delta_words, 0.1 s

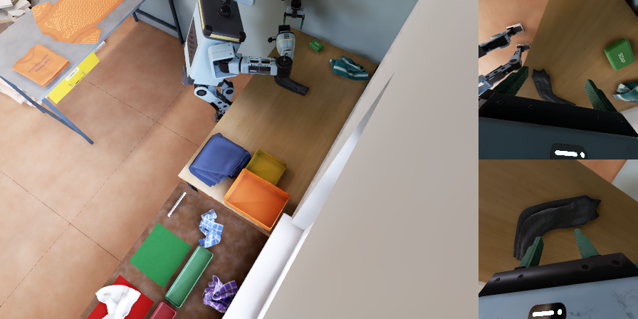R 244 1581 1442, 3 100 -4, -11 4 99, 61. L 331 1544 1678, -5 97 -24, 98 0 -22, 110. Base. Camera 1725, -3 92 39, 100 3 0

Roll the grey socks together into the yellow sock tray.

R left 5 down 24 away 35 tipnear 1 cw 1 tipleft 1 close 4 L down 1 away 1
